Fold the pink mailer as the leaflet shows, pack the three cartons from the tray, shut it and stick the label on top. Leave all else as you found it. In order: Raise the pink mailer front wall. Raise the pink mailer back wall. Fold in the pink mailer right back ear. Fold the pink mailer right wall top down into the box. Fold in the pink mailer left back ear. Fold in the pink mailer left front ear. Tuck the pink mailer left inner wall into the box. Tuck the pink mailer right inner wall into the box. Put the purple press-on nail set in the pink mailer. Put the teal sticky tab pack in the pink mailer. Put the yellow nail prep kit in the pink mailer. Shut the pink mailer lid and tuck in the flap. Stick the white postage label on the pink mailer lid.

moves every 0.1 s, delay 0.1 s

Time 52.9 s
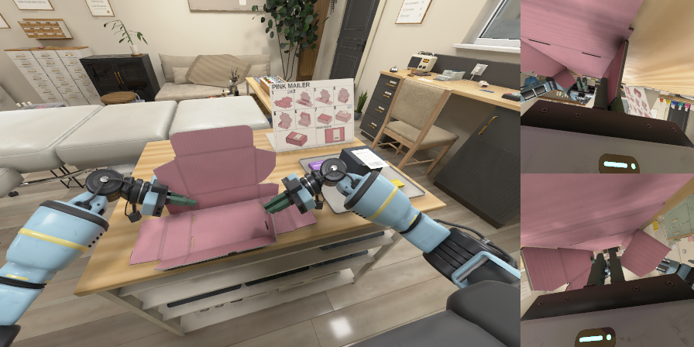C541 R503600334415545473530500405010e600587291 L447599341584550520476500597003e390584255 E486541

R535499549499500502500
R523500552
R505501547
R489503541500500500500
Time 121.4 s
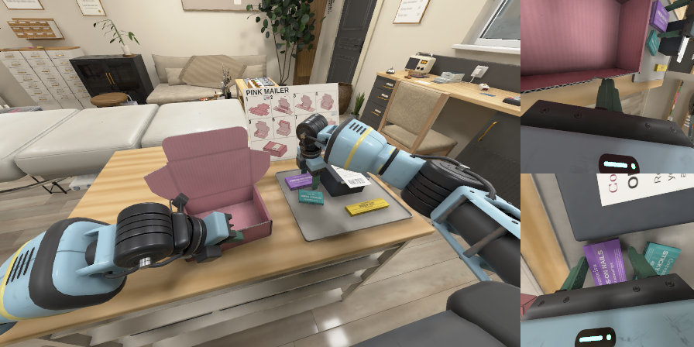C541 R545607373517599504528500404071e585558311 L485594308554574540578438508000e387576258 E486541

R500500500500500500460
R500500500500500500460
R500500500500500500460
R500500500500500500460
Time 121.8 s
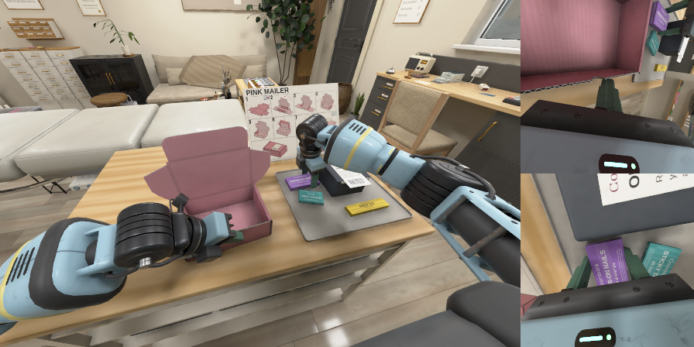C541 R545607373516599504528500404057e585558311 L485594308554574540578438508000e387576258 E486541

R500500500500500500490
R500500500500500500490
R500500500500500500490
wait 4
R500486500 L494492491500499499500
R499471498500498500500 L485484482501499497510
R493458488500490500500 L470477480501500493509
R487455476500480500500 L457475483501500488519
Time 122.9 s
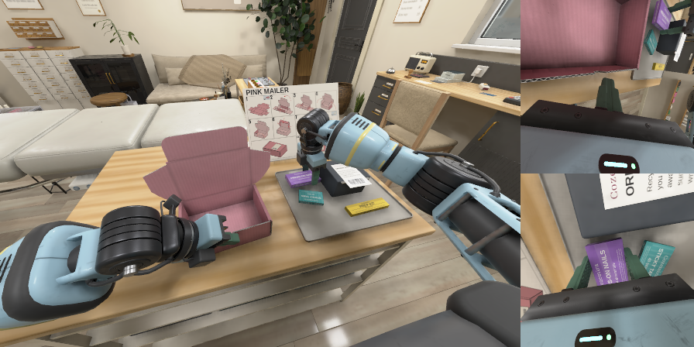C541 R545601373516599505529500404057e585555311 L482591304555573541577437509000e383574254 E486541

R479463462501468500500e519478496 L448477492501500483500
R473478450500459500500e521481494 L443480502500501480515
R468488447499456500500e512490496 L442481508501500479500e474491438
R464492452499458500500 L445482508501500480511e485499449
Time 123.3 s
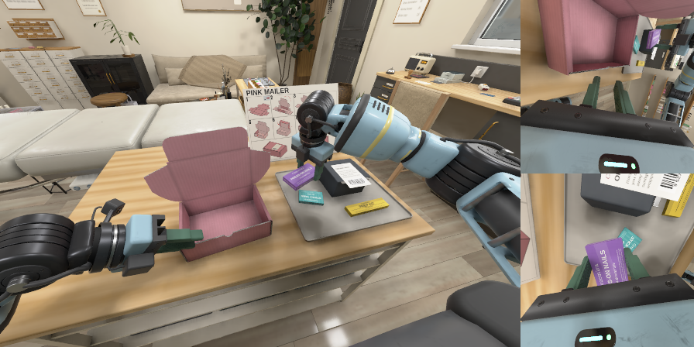C541 R536587358513598513567501426057e593547310 L461581300571558541560421508031e365568230 E486541

R456494460499461500500 L445483508501500480500
R447497467499463500500 L444482508500500479508
R440499477499466501500 L447482514492498476500
R436502486500471501500 L454484522480497473500
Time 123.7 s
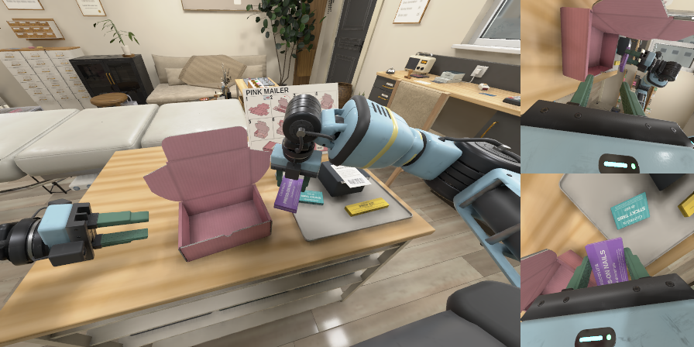C541 R517584340505598517597500477057e588546312 L436573304584534542534406508050e360567211 E486541

R434504492500474501500 L469489529468496472500
R433504493500474500500 L484494533459496474500
R443503494500478501500 L493497534455497476500
R458502496501484501500 L494496534455497476500e511499539
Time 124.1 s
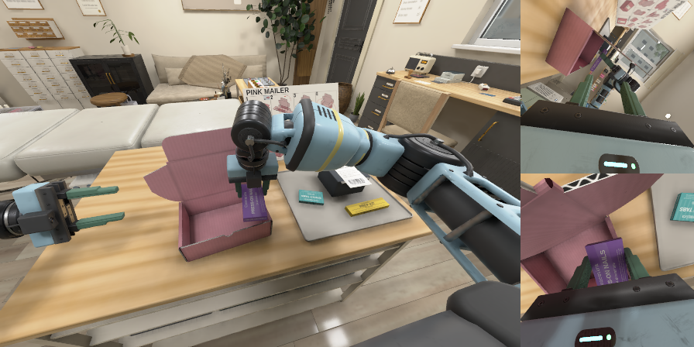C541 R489585336498599516598499519057e565546316 L422567315592515537495413549050e363572219 E486541

R477501498501491501500 L494496534455497476500e511496536
R491500499 L493496535456497477500e512495535
L494497530462497481500
L496498523471498485500
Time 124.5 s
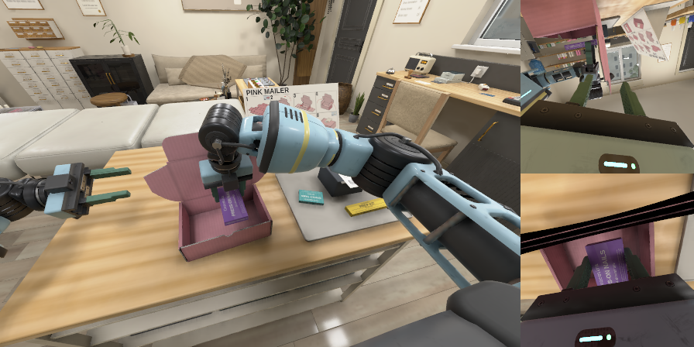C541 R477586335495599516594500534057e555546316 L418566330594505533470470590050e368571236 E486541

L497499513483498491500
L499500505
hold
L500500500500500500500
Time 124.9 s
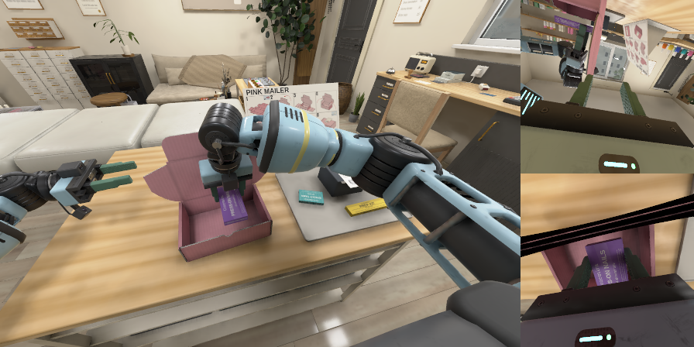C541 R477585335494598516594500534057e555546316 L417565337594500534466501594050e371570241 E486541

L500500500
hold
R501506502
R503515506
R503524506
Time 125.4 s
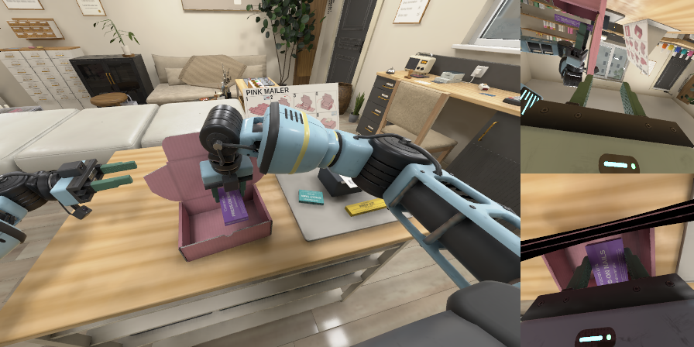C541 R478587335494598516594500534057e556546316 L417565337594500534466501594050e371570242 E486541

R502529503
R500531500
R500531499
R500527499
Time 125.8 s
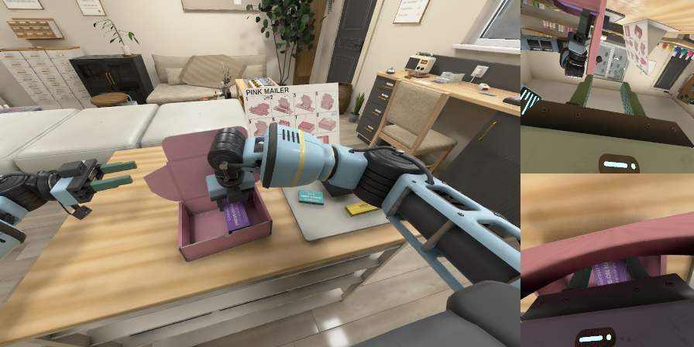C541 R478600337494599516594500534057e557552315 L417565337594500534466501594050e371570241 E486541

R500521500500500500511
R500512500
hold
hold
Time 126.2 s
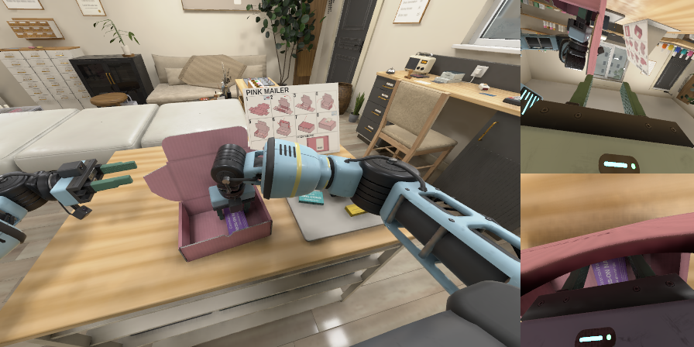C541 R478607337495598516594500534068e557557315 L417565337594500534466501594050e371570241 E486541

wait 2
R500487500
R500471501
R500453501
R505445501499502500503
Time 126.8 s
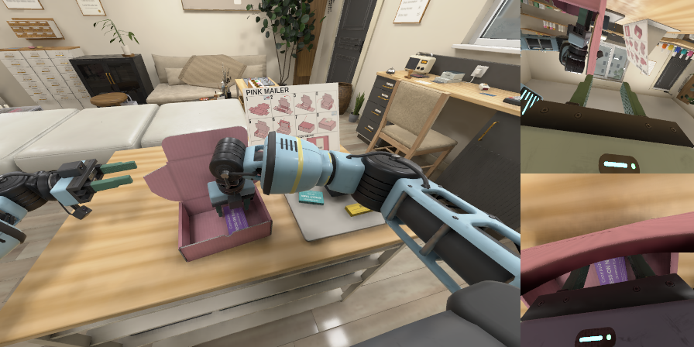C541 R478601337494598516594500534068e557554315 L417565337594500534466501594050e371570241 E486541

R524454503499512501500
R545473504498522501500
R559488506497528501500
R565496506497531501505
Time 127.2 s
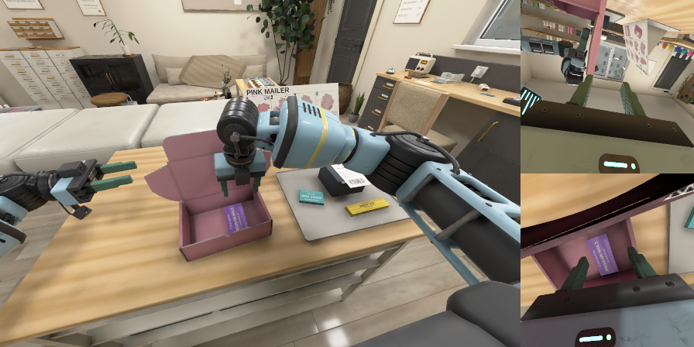C541 R488583337496599516599501517071e565545316 L417565337594500534466501594050e371570242 E486541

R565501506497534502500
R565501508497537502500
R559502510496543502500
R550503513495547502500
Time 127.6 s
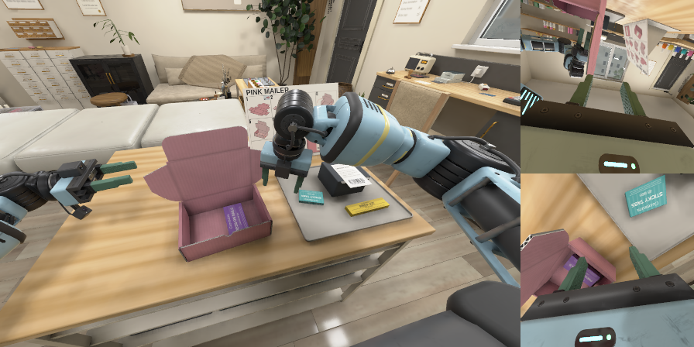C541 R516582340500599513594505467076e588547312 L417565337594500534466501594050e371570241 E486541

R539505515495550502500
R530506516495551503500e514501493
R524506517495551503500e508500496
R521506517496548502500e506501497
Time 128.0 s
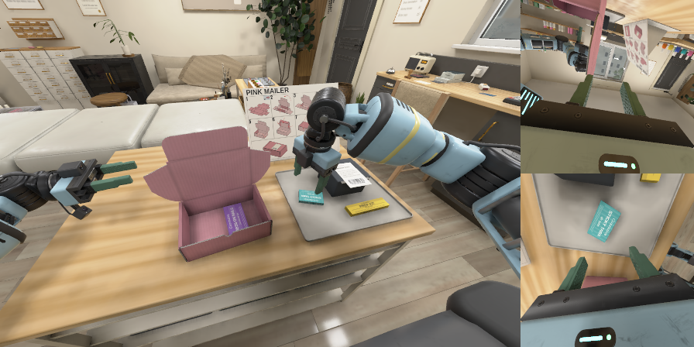C541 R533583345502600507555504417076e599548307 L417565337594500534466501594050e371570241 E486541

R516505513497539502500
R511503509498529502500
R506501505499515501500
R502501502500505500500
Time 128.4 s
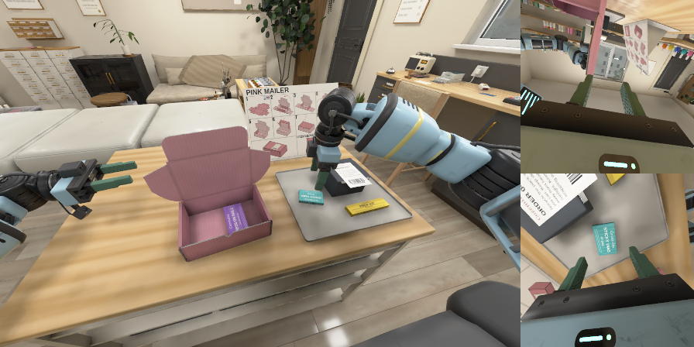C541 R541585351500600500488500401076e601549306 L417565337594500534466501594050e371570241 E486541

R500500500
hold
hold
hold
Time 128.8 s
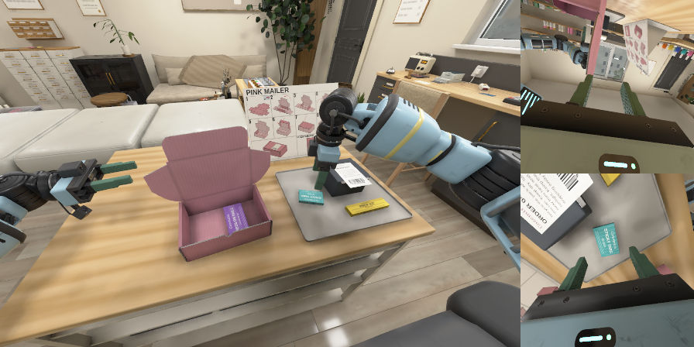C541 R542586352500600500484500401076e601549306 L417565337594500534466501594050e371570241 E486541

R499511500
R499523500500499500503
R499537499
R499544499
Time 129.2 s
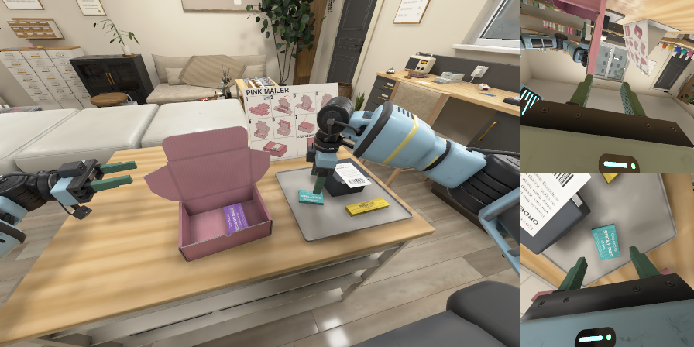C541 R542592352500600500484500401079e601551306 L417565337594500534466501594050e371570241 E486541

R499539499
R499528499
R499515499
hold
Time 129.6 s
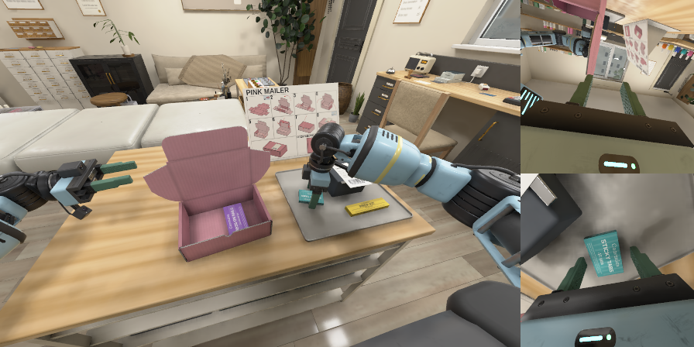C541 R541607351500600500485500401079e602557304 L417565337594500534466501594050e371570241 E486541

hold
R500499500500500500460
R500499500500500500460
R500500500500500500460
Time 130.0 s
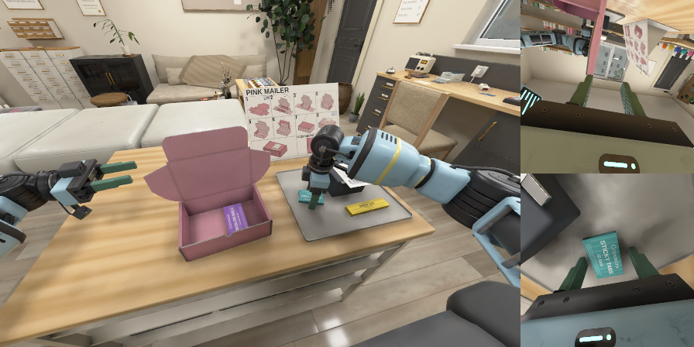C541 R541608351500600500485500401068e602558304 L417565337594500534466501594050e371570241 E486541

R500500500500500500460
R500501500500500500490
R500501500500500500490
R500501500500500500490
R500501500500500500490
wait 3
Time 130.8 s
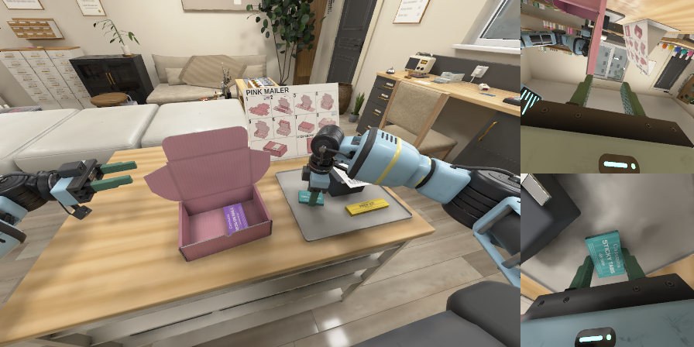C541 R541608352500600500485500401050e602558304 L417565337594500534466501594050e371570242 E486541

hold
R500488500
R499473500499498500500
R496460498500490500500
R492456493500479500500
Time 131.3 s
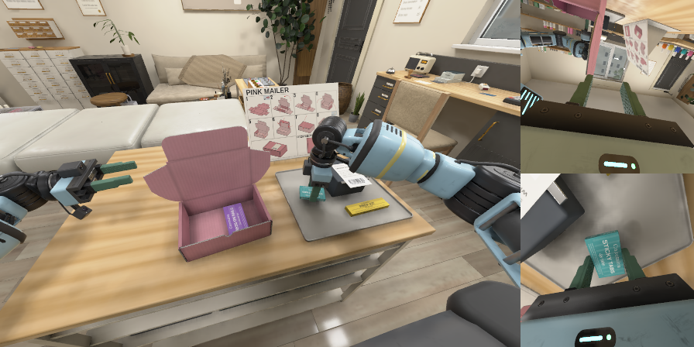C541 R541600351500600500487500401050e602556304 L417565337594500534466501594050e371570241 E486541

R486464488500466500500
R482479485500457500500
R479488483500453500500
R476490482500452500500e489493506
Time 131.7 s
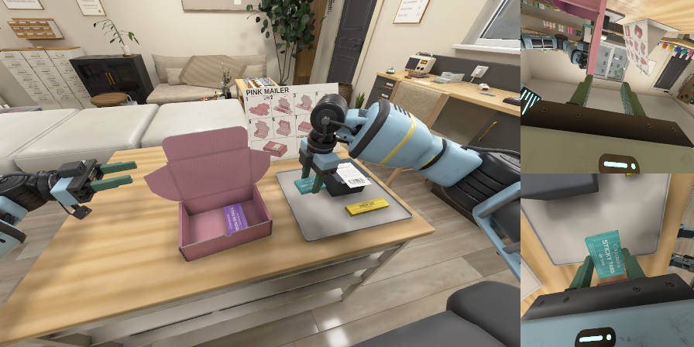C541 R536588347500600500532500405050e599550307 L417565337594500534466501594050e371570242 E486541

R468492481500452500500e481493509
R459494480500454501500e475489511
R450497479500460501500e466488513
R445499480500468500500e459493513
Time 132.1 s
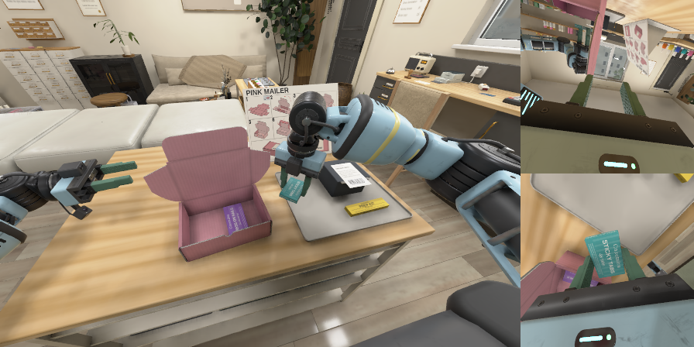C541 R519584338500600500590500456050e591547311 L417565337594500534466501594050e371570242 E486541

R442501481500474500500
R441503481500477501500
R441502482500478501500
R443502482500479501500
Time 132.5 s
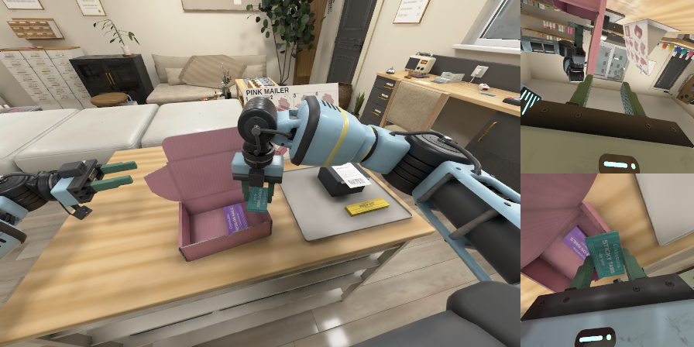C541 R494585330501600499600499494050e571545316 L417565337594500534466501594050e371570242 E486541

R442502482500478501500
R443503483501479501500
R454502486501483501500
R468501490500488501500
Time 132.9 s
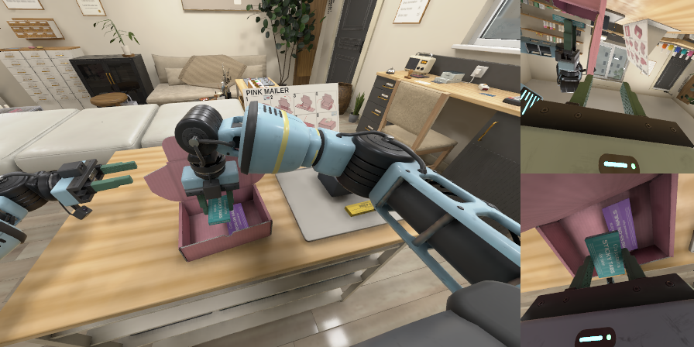C541 R469586322501600500597500526050e547544315 L417565337594500534466501594050e371570242 E486541

R484501495500494501500
hold
hold
hold
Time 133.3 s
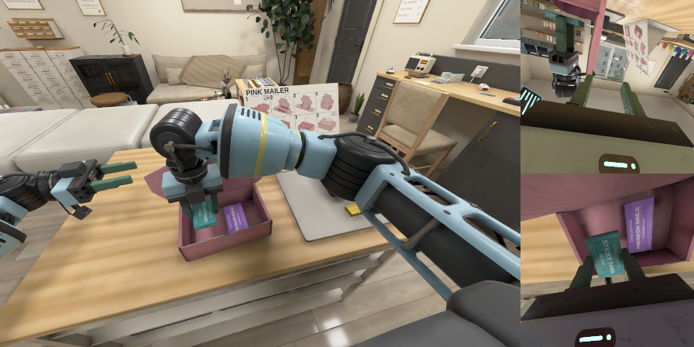C541 R463586321500600500594500534050e539544313 L417565337594500534466501594050e371570242 E486541

R500507500
R500515500
R500524500
R499530500
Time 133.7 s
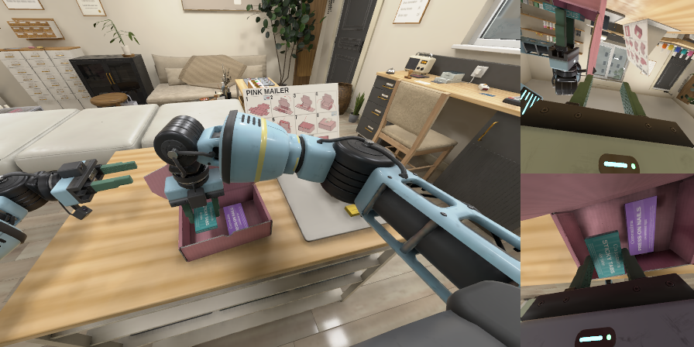C541 R463591321500600500594500533050e539546313 L417565337594500534466501594050e371570242 E486541

R499533500
R499531500
R500526499
R500519499500501500511
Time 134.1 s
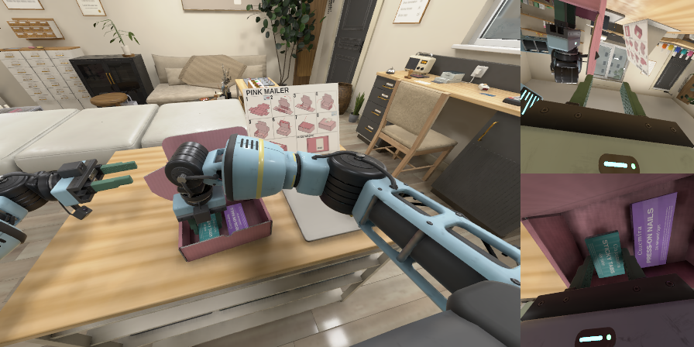C541 R463604321500600500594500533050e539553312 L417565337594500534466501594050e371570241 E486541

R500510500
hold
hold
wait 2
R500487500
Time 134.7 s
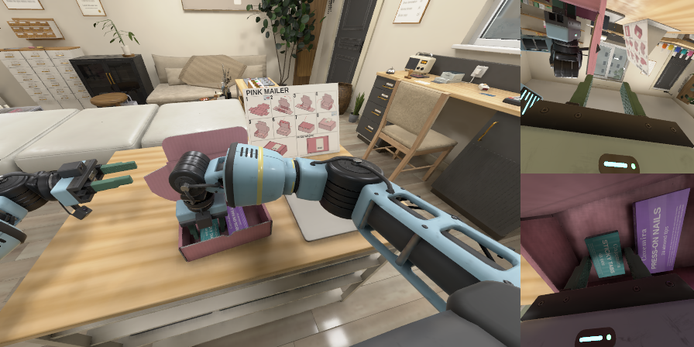C541 R463608321500600500595500532061e539555312 L417565337594500534466501594050e371570242 E486541

R500472500
R500457501
R503448502
R517454506500505500500
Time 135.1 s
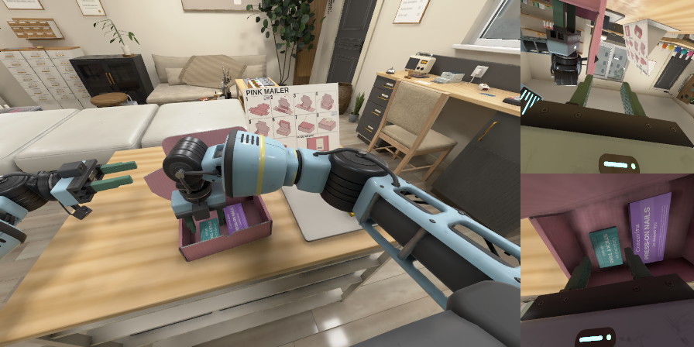C541 R463600321500600500595500532061e539550313 L417565337594500534466501594050e371570241 E486541

R535467511500510499496
R549483515500514499500
R555495517500516500497
R559500518499518500500
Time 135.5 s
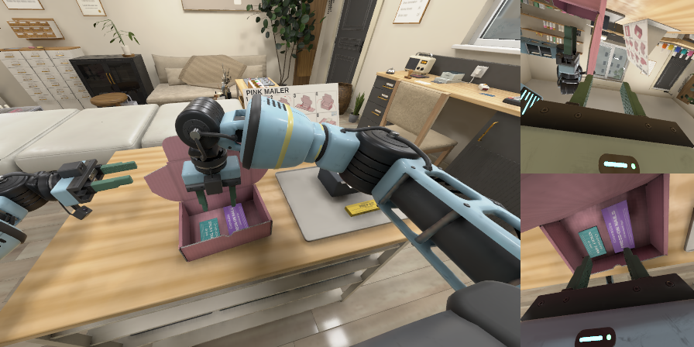C541 R476582324500600500598500520057e551543316 L417565337594500534466501594050e371570242 E486541

R558500517499518499500
R558500517500517499500
R557500517500517499496
R559500517500518499500
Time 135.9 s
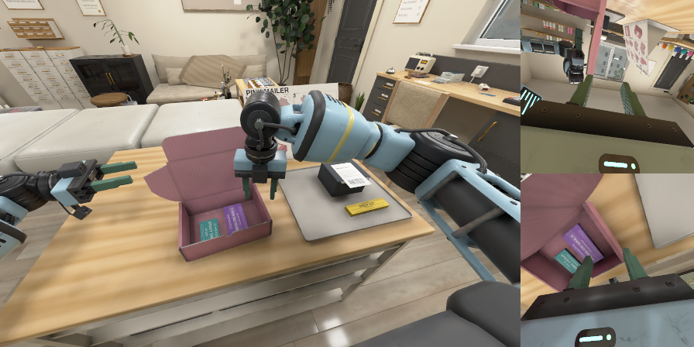C541 R501582332500600500600500494054e574544315 L417565337594500534466501594050e371570241 E486541

R558500515500518500500
R559501513500520500500
R560502511499522499500
R559503508499522499500e544497476
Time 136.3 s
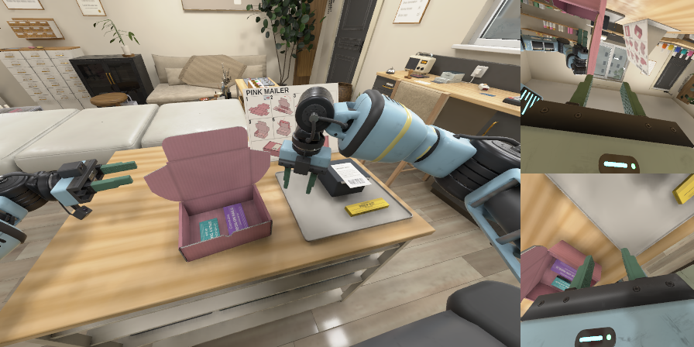C541 R527582338499600500594501466050e596545309 L417565337594500534466501594050e371570241 E486541

R560503507500523499500
R560502506500525499500
R559503505500525499500
R560503505500525500500
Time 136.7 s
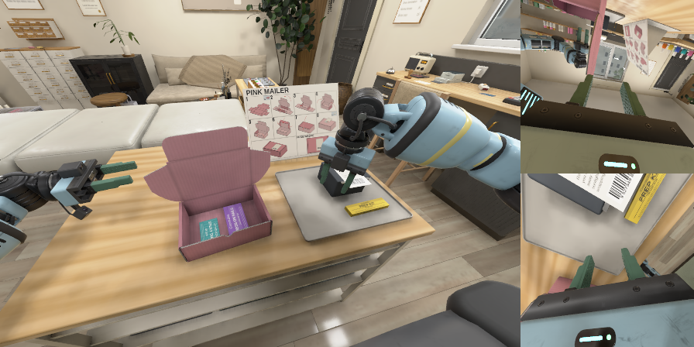C541 R553583341500600500576500435050e614545297 L417565337594500534466501594050e371570242 E486541

R560503505500525500500
R560503505500525499500
R558504505500524499500
R547503504500519499500
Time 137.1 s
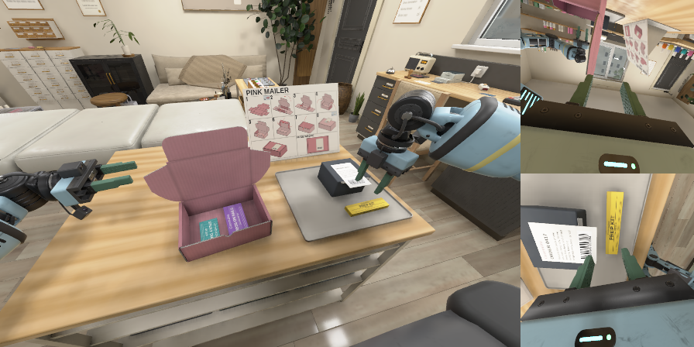C541 R579585343500600500546500411050e627544284 L417565337594500534466501594050e371570242 E486541

R534501503500514499500
R518501502500507500500
R505501501500502500500
R500500500
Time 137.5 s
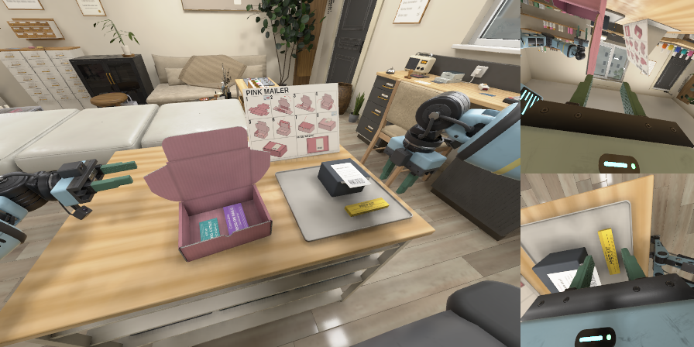C541 R595585344500600500526500403050e632544278 L417565337594500534466501594050e371570242 E486541

hold
hold
hold
R499511500
